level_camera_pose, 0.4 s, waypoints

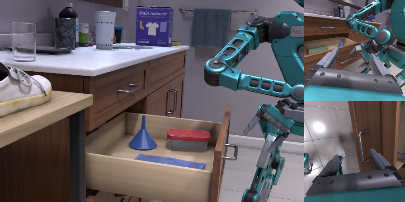R 386 366 1113, -57 82 0, -81 -55 21, 92. L 451 233 976, -54 7 84, 84 10 53, 94. Camera 499, 1 21 98, 100 -4 0
R596591528443582500419445521092 L613558494446507584584510553094

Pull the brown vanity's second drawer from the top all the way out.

R598591527444583500419445522094
